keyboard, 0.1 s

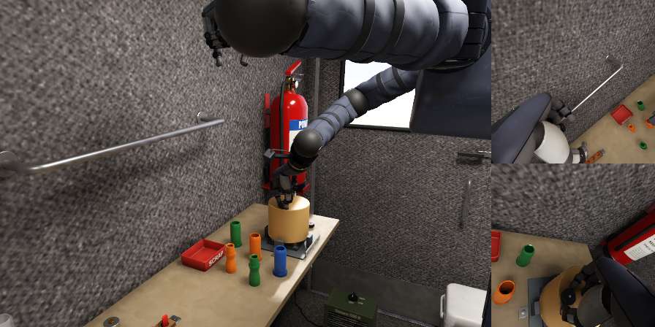R 102 392 961, 0 100 -1, -37 1 93, 18, tips 16 24 124, 15 70 125, 6 43 71, -10 41 64, -22 40 57. L -28 -9 725, 0 100 0, 81 0 -58, 29, tips 15 -17 125, 15 -77 126, 6 -44 74, -10 -40 66, -21 -39 60. Base. Camera 1305, 0 27 96, 100 2 0

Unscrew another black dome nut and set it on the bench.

R> w1 e11 x1 thumb -1 1 0 index 0 -2 0 middle 0 1 2 little 0 -1 3
